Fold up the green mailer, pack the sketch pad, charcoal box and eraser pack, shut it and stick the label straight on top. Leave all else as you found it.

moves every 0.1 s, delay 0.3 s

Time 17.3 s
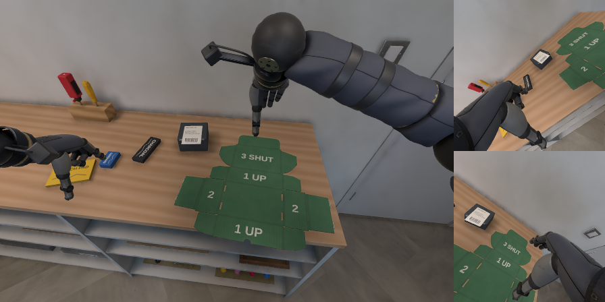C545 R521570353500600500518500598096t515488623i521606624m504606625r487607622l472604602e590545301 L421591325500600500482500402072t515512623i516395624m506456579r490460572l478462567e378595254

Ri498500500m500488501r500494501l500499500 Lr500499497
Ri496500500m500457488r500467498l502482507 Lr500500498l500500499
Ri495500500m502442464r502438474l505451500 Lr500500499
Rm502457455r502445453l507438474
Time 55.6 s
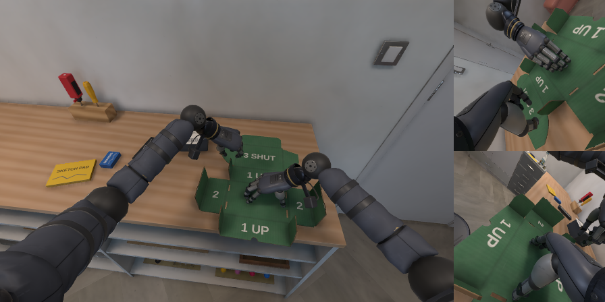C545 R535650342497600502401497516096t515487623i521604625m503610625r487607621l472604602e599605273 L507630379505594534401500516017t515476624i515431625m506457574r490460566l479461560e434602310

Rm500498502 L500518502t500496500i500503500
L500520502t500496500i500504500
Rt501504501m500497501 L500517502
L499512502t500497500i500504500
Rm500496501 L499507501t500497500i500504500
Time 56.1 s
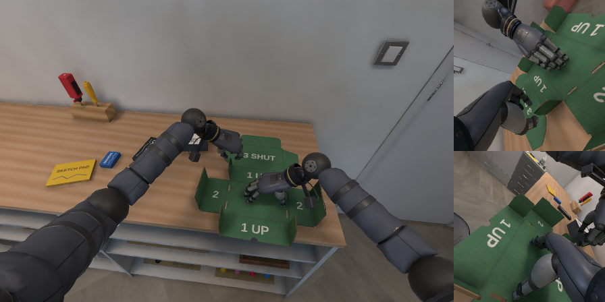C545 R535650342497600502401497516096t515487623i521604625m504609625r487607621l472604602e599605273 L507635379505594534401500516011t515472624i516434625m506457574r490460566l479461560e434603308

Lt500497500i500504500
Rt501505501m500495501 L500502502t500497500i500504500
Rt501506502m500495502 Lt500496500i500504500
Rt501507502m500494502 L500502502i501504500
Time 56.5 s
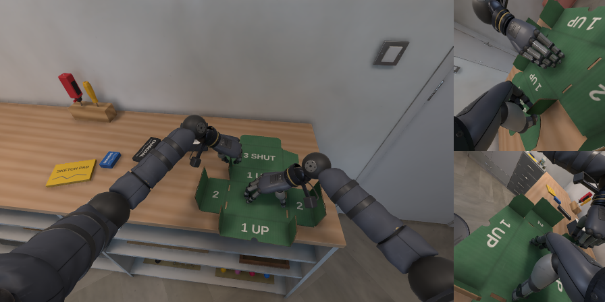C545 R535650342497600502401497516096t515486622i521604625m504609625r487607621l472604602e599605273 L507639379505594534401500516005t515468624i516439625m506457574r490460566l479461560e435604307

Rt501508502 Lt500496500i501504500
Rm500493502 L500501499t500496500i501504500
L500496493503500499500t500496500i500504500
Rt500506501m500492502 L499492487505500499500t500498500i500504500
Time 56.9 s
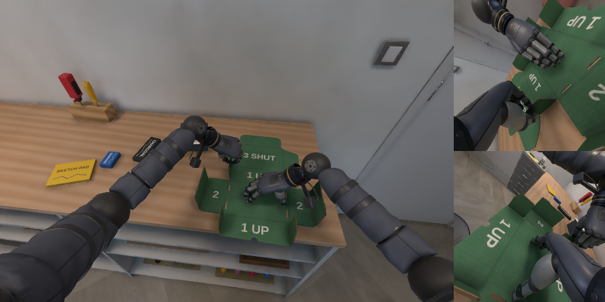C545 R535650342497600502401497516096t515486622i521604625m504609624r487607621l472604602e599605273 L506640379505594534401500516000t515464624i516444625m506457574r490460566l479461560e435604307

Rm500491503 L498491483505500499500t501494498i501507497m500500499r500500499l500500499
L498492482505500499500t502486494i503515493m500500497r500500497l500500497
Rt500505501m500490503 L498495481505500499500t502478490i504521489l501500497
Rm500489503 L498497480505500499500m500500497r500500497
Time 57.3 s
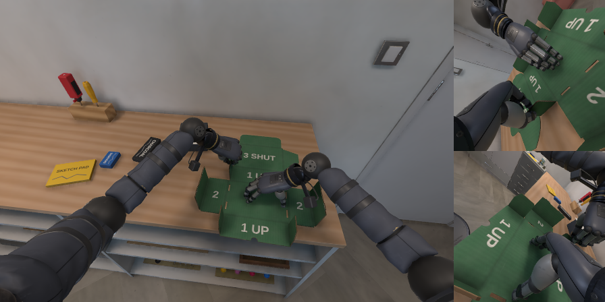C545 R535650342498600502401497516096t515487622i521604625m504609624r487607621l472604602e599605273 L506637375506592539401500516000t515462625i516446626m506457574r490460566l479461560e430607304

L498499479505500499500m500500497r500500497l501499497
Rm498488502 L499501479505500499500t503480492m500500497
Rm498487502 L499504479505500499500m500500497r500500497
Rm497487502 L499508479504501500500i504521490m500500497r500499497l500500498
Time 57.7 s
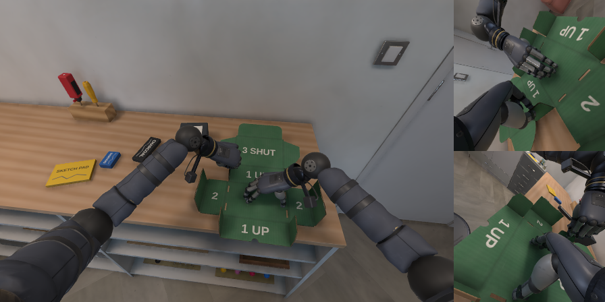C545 R535650341497600501401497515096t515487622i521604625m506609625r487607621l472604602e599605272 L505635367507588546401500516000t515460623i517447625m506457571r490460563l479461557e423611297

Rm497487502 L499511479504501500500
Rt500505501m497486502 L499514481504500500500m500500497r500499497l500499498
L499517483502500500500
Rm498485502 L499515488
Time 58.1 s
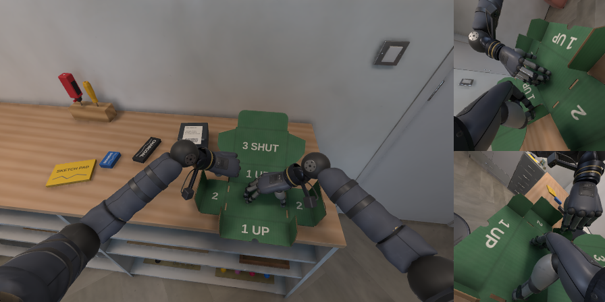C545 R535650342497600502401497515096t515487622i521604625m505609625r487607621l472604602e599605273 L505636359509584553401500516000t514459624i516447625m506456567r490460559l479460554e418614290

L500505501m500499498r500499499l500499499
L502494514496500501500
Rm498485503 L503490521494500501500
Rt501505501 L503492524493500501500r499499499
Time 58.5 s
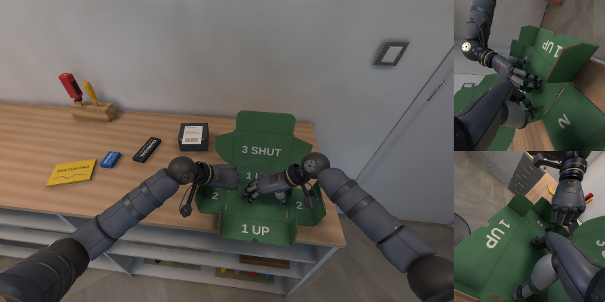C545 R535650342497600502401497515096t514487622i521604625m504608625r487607621l472604602e599605273 L504640353509582557401500516000t514459624i516447625m506456564r490459557l478459552e416616286

L502494525493500501500
Rm498489502 L502495523494500501500
Rt501504501m499491502 L501498515
Rm499494502
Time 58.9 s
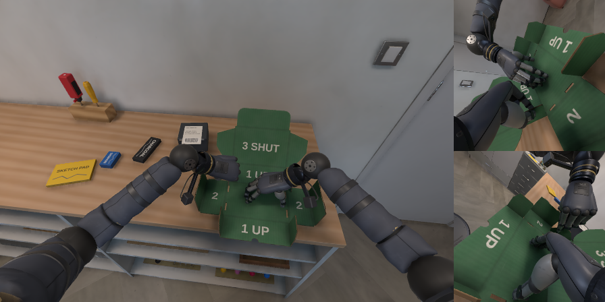C545 R535649342497600502401497515096t515488622i521604625m503603625r487607621l472604602e599605273 L505636361508586551401500515000t515460624i517448625m506455563r490458556l478458551e421612295

Rm499496502
Rm500497502 L501500502
Rm500498502
Rm500499502
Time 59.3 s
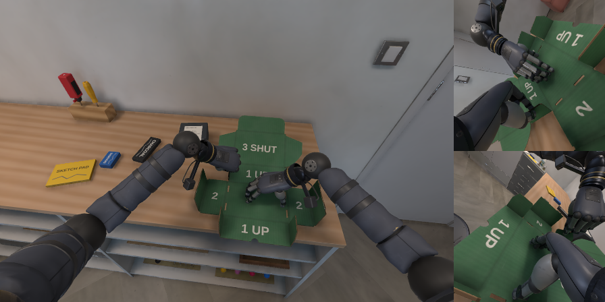C545 R535649342497600502401496515096t515488622i521604625m503601626r487607621l472604602e599605273 L505635365508588547401500516000t515460624i517448625m506455563r489458556l478458551e422610297

Rm500500502 L500500502
Rm500501502 Lt503481492i504518492r500499500
Rm499502502 L500500503t501491497i501508497
R501513498m499503501 L500499504499500500500t500501500i500499500r500501500
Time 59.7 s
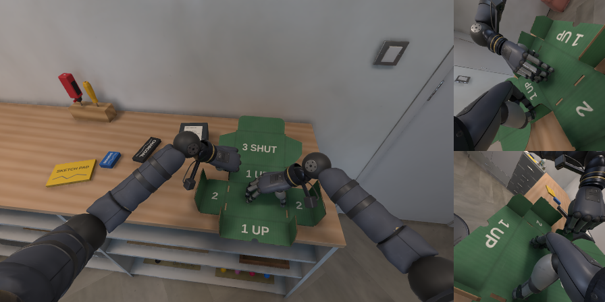C545 R535649342497600502401496516096t516489623i521604625m504601626r487607621l472604602e599605273 L505635365507588547401500515000t515460624i517448625m506455563r489458556l478458551e422610297

Rm499504501 L500499505t500502500i500498500r500501500
L500498506499500500500t500503500i500497500
Rm499505500 L500488504t500503500i500497500
Rm500506500 L499473502t500509500i499490500m500500502r500501502l500501501
Rm500507500 L496472490497500501500t500513500i499486500m500501507r500501506l501502505
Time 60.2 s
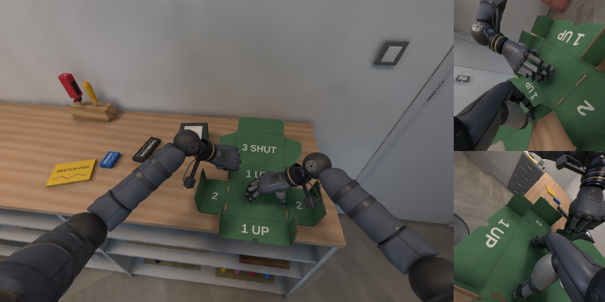C545 R535649342497600502401496516096t515490623i521604625m504602626r487607621l472604602e599605273 L505634366508588546401500515000t515463624i516446625m506455563r490458556l478458551e423610298

Rm500507500 L494482475495500501500i499488500m500500505r500501506l500501503e492500497
Rm499508499 L493495461493500501500i499493500m500500503r500500503l501502503
Rm499509499 L492502453491500502500m500501504r500500502l501502503
L491504451490500502500r500500502
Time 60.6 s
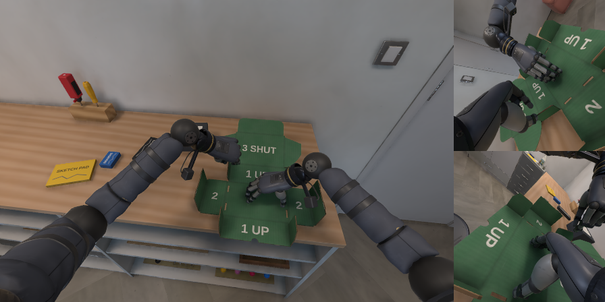C545 R535649342497600502401497516096t516490623i521604625m504603626r487607621l472604602e599605273 L504624363507589544401500515012t515473624i516435625m506456567r490459560l478460554e421607300

Rm500507500 L491504450490500501500m500501504l500500502
Rm500506500 L492504450490501501500r500500502l500500501
L492505450491501502500m500499502r500500502l500500501
L493511461492500502500r500500502l500500501
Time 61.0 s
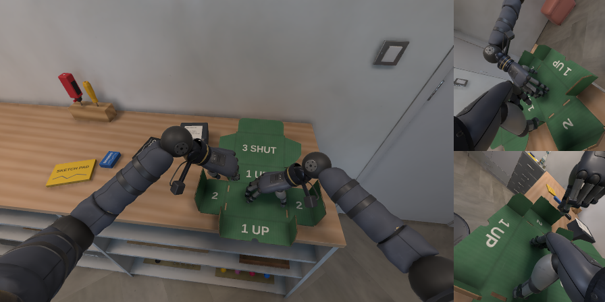C545 R535649342498600502401498516096t515490623i521604625m504607625r487607621l472604602e600605273 L501624342505594533401500515018t515477624i515430625m507457572r490460563l479462557e414610293

L496519475494500501500l500499501
Rm500504500 L498517489
hold
L500502502
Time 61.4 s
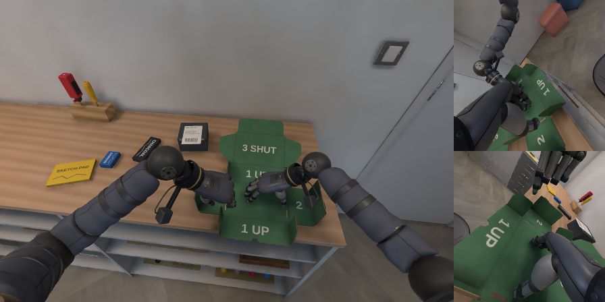C545 R535649342498600502401498516096t515490623i521604625m504608625r487607621l472604602e599605273 L497627323503597522401500516019t515477624i515430625m507457574r490460566l478462559e408612285

hold
Rm500503500
L500501502
hold
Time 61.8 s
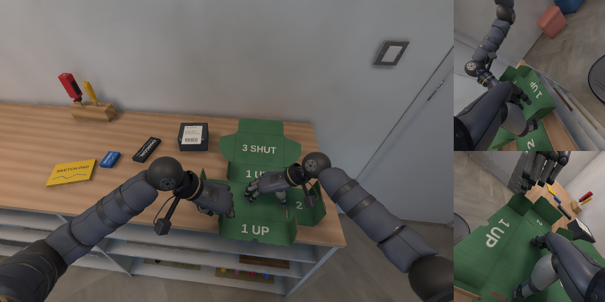C545 R535649342498600502401498516096t515490623i521604625m504608625r487607621l472604602e600605273 L497630320503598521401500516019t515477624i515430625m507456574r490459566l478461559e408612284

Rm500503501
hold
Rm500502501
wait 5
Rm500501500
hold
hold
Rm500501501
hold
hold
hold
hold
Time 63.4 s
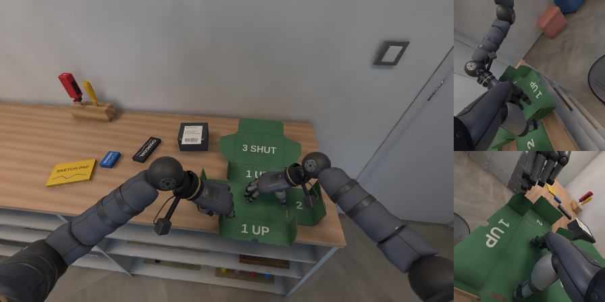C545 R535649342498600502401498516096t515490623i521604625m504607625r487607621l472604602e599605273 L497630320503598521401500516019t515477624i515430625m507456574r490459566l478461559e408612284

Rm500500501
hold
Rm500500502
hold
hold
hold
Rm500500501
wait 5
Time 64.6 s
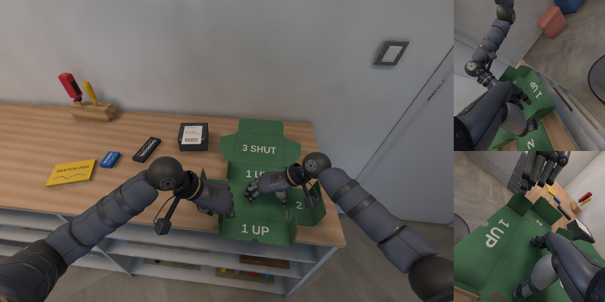C545 R535649342497600502401497516096t515490623i521604625m504607626r487607621l472604602e600605273 L497630320503598521401500516019t515477624i515430625m507456574r490459566l478461559e408612284

Rm500499500
hold
hold
hold
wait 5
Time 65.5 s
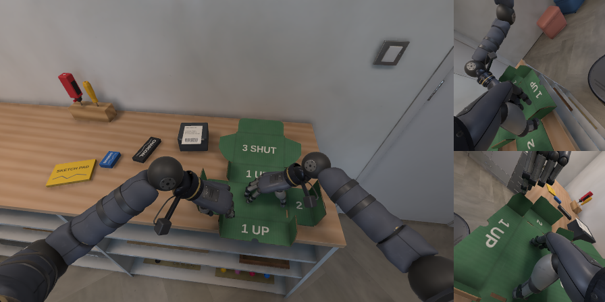C545 R535649342498600502401498516096t515489623i521604625m504607625r487607621l472604602e599605273 L497630320503598521401500516019t515477624i515430625m507456574r490459566l478461559e408612284

Rm501499502
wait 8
Rm500498501
hold
hold
Rt500503500 L500509501500499500500t500495500i500504500e501505493
L500516499
L501519498499498500500i500504500
Rt500504501 L500518499t500496500i500504500
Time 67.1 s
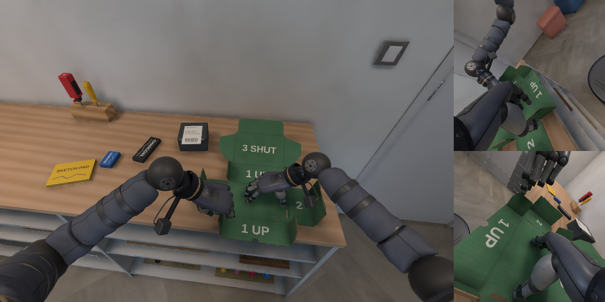C545 R535649342498600502401497516096t515489623i521604625m504607625r487607621l472604602e600605273 L497631320503598521401500516018t515477624i515430625m507456574r490459566l478461559e408613283

L500513499i500504500
L500507501t499496500i500504500
Lt499496500i500504500
Rm500498502 L501502501i501504500
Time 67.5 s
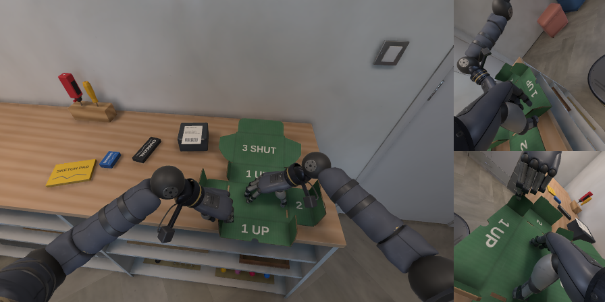C545 R535649342498600502401497516096t515489622i521604625m504607625r487607621l472604602e599605273 L497638319503598520401500514010t515471624i515435625m507456574r490459566l478461559e407615279

L500502501t500496500i500505500
L500502502t500496500i500505500
L500502502t500496500i500505500
L501501503t500496500i500505500
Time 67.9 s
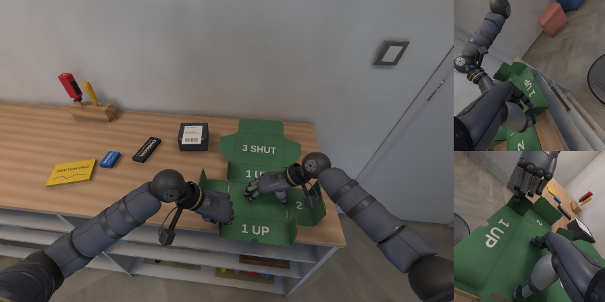C545 R535649342498600502401497516096t515489622i521604625m504607625r487607621l472604602e599605273 L497639319503598521401500514003t515467624i516440625m507456574r490459566l478461559e407615279

L502496508497500500500t500496500i500505500
L503491515495500501500t500496500i501504500
Rt500504501m500497501 L503490520493500501500t500496499i501505498
L504492522493500501500t501488495i502514494m500500498r500500498l501500498
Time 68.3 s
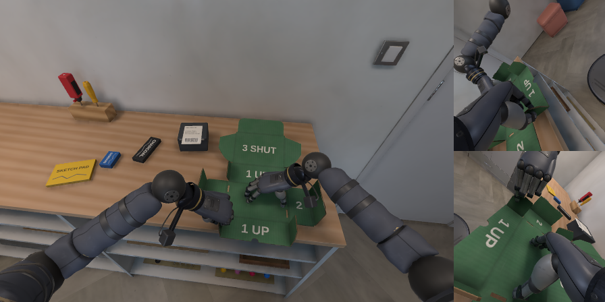C545 R535649342497600502401497516096t515489622i521604625m504607625r487607621l472604602e600605273 L497639319503598520401500514000t515462624i516445626m507456574r490459566l478461559e408615280

L504494523493500501500t502480491i504521490m500500497r500500497
L504496524494499501500t501478490i504521490m500500497l501499497
Rm502497502 L505497524494499501500i504521490m500500497r500500497
Rm503497502 L505500524494500501500m500500497r500500497l501500498
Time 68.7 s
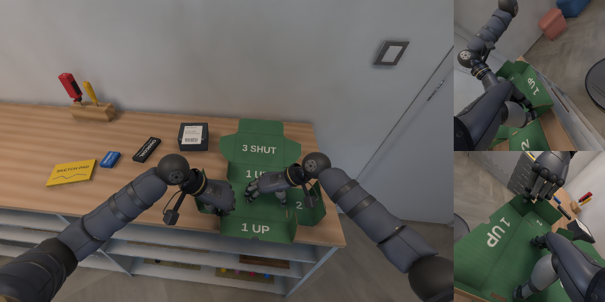C545 R535649342498600502401497516096t515489622i521604625m503607625r487607621l472604602e599605273 L499636326501599510401500514000t516461624i517448625m507456573r490459565l479461558e414613288

L505504524494500501500m500500497l500500498
Rt500503501 L504507524494500501500m500500497r500500497l500500498
Rm504496501 L504510523494500501500
L504513522494500500500m500500497r500499497l500499498
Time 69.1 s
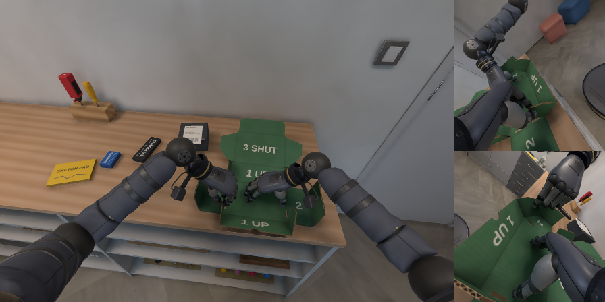C545 R535649342498600502401497517096t515490623i521604625m502607625r487607621l472604602e599605273 L501635334500600501401500514000t516460624i517448625m507456569r490460561l479460555e420611295

Rm504496501 L503515518496500500500
Rt500502500m504496501 L502515513498499501500m500500497r500499498l500499498
Rm504496501 L502512508499499501500
hold
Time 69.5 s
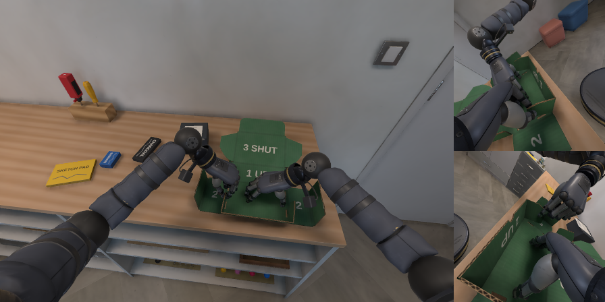C545 R535649342498600502401497517096t516490623i521604625m503607625r487607621l472604602e600605273 L502638342499600491401501514000t516460624i517448625m507456566r490459558l479459553e426609300

Rt499503501m505495502 Lm500499499r500499499l500499499
Rm504495502
hold
hold
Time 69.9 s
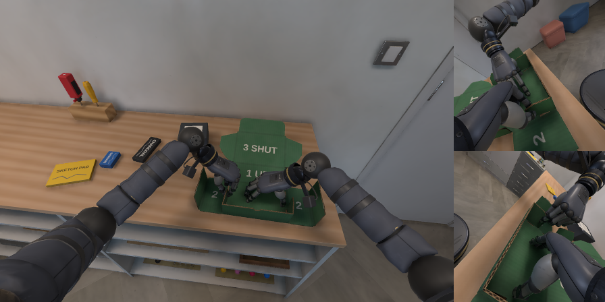C545 R535649342498600502401498517096t516490622i521604625m504607625r487607621l472604602e599605273 L503640345499599489401500513000t515460624i517448625m507456563r490458557l478459551e427609301

hold
Rm501496501
R502504498
R502485497498498498500m500495501
R501463498m500495502
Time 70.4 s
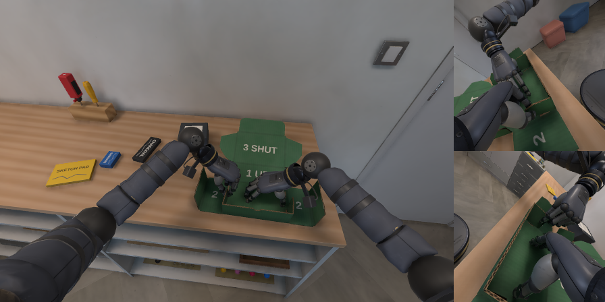C545 R535649342498600502401497517096t515490623i521604625m506607625r487607621l472604602e599605273 L503640345499599490401500513000t515460624i517448625m507455563r490458556l478458551e427609301

R500448500t500497500m498501500
R503451500498502500500t500496499m498503499
R511463502495510501500t500496500m499503499
R519474505491519502500
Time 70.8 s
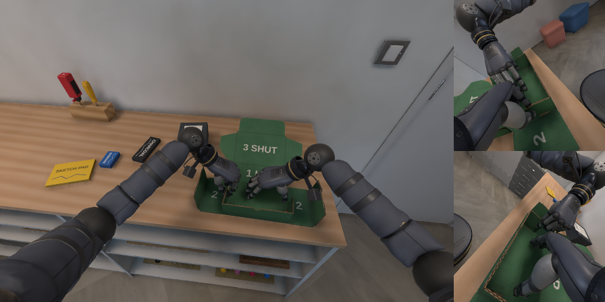C545 R535636340499600500401499515096t515492623i521604625m506603627r487607621l472604602e602600275 L503641344499599489401500513000t515460624i517448625m507455563r490458556l478458551e427609300

R525481507488525503500m500501500e515490495
R527485508487528503500
R526488509487530504500
R523492510488530505500
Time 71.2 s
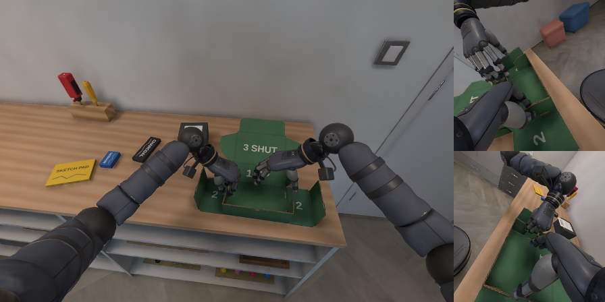C545 R542623342495599489408500538096t514488623i521604625m504606626r487607621l472604602e607596275 L503641344499599489401500513000t515460624i517448625m507455563r490458556l478458551e427609300

R519498511490530506500
R514503512491529508500
R511506514492529510500 Lt504479491r499499499
R510509514492530511500
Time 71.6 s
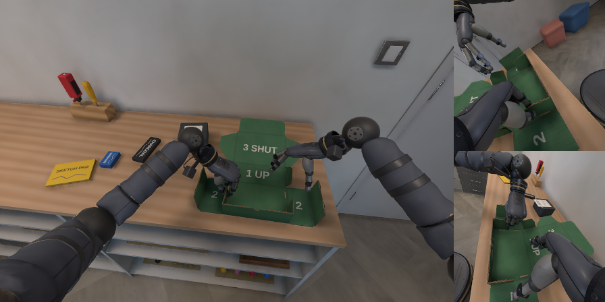C545 R551619345481595477433504574096t515488623i521604625m504606626r487607621l472604602e611594271 L503641344499599489401500513000t515460624i517448625m507455563r490458556l478458551e427609300

R509509514492530510500
R508508514493530510500
R508508513493530510500
R508509512493530510500
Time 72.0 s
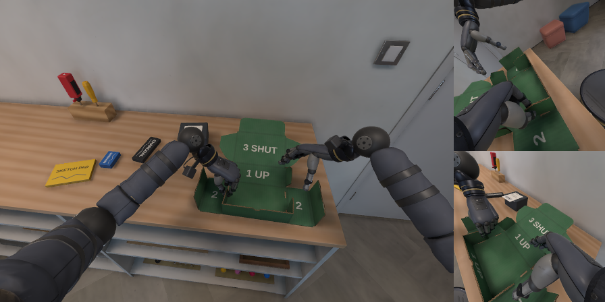C545 R555622351457588480470507595096t515488623i521604625m504606626r487607621l472604602e612598266 L503641344499599489401500513000t515460624i517448625m507455563r490457556l478458551e427609300

R508509512493530511500
R506507511494525509500
R503504506496514505500
hold
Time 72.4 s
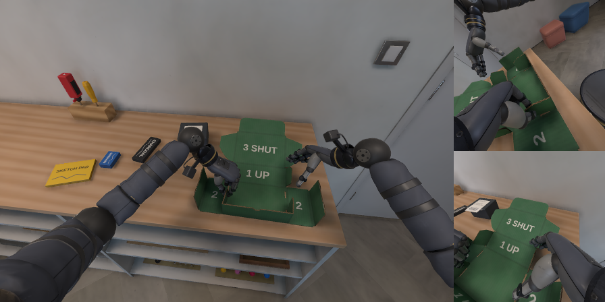C545 R558625357438578495512516598096t515488623i521604625m504606626r487607621l472604602e611603262 L503641344499599489401500513000t515460624i517448625m507455563r490457556l478458551e427609300

R500501501
hold
hold
hold
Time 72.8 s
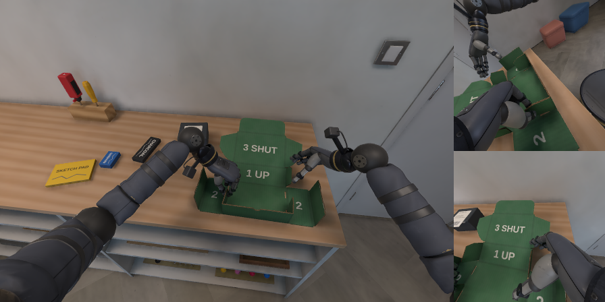C545 R558626359434575500523520595096t515488623i521604625m504606626r487607621l472604602e610604261 L503641344499599489401500513000t515460624i517448625m507455563r490457556l478458551e427609300

R500500500
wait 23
R499512500500501500500
R498523499500502500500
R495522493
R493511488500501501500
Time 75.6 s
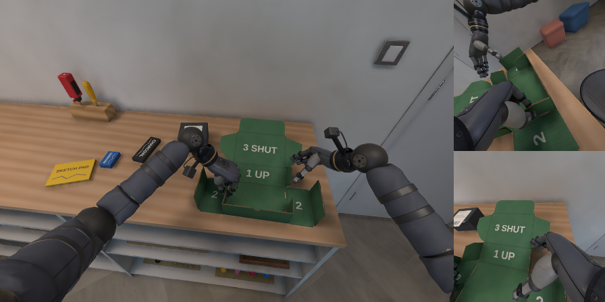C545 R558628359434576501524520595096t515488623i521604625m504606626r487607621l472604602e610605261 L503641344499599489401500513000t515460624i517448625m507455563r490457556l478458551e427609300

R493500484501501503500 L499503499
R495494482501501504500
R495494480500501503500
R495495479500500502500m500499500e509499484
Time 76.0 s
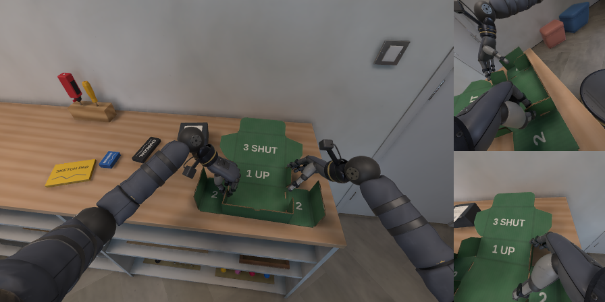C545 R556633355433574503525519595096t515488623i521606624m504607625r487607621l472604602e610608255 L503641344499599489401500513000t515460624i517448625m507455563r490457556l478458551e427609300

R494498479e509499484
R494501479 Lt505479491
R494505479m501498500
R494508479
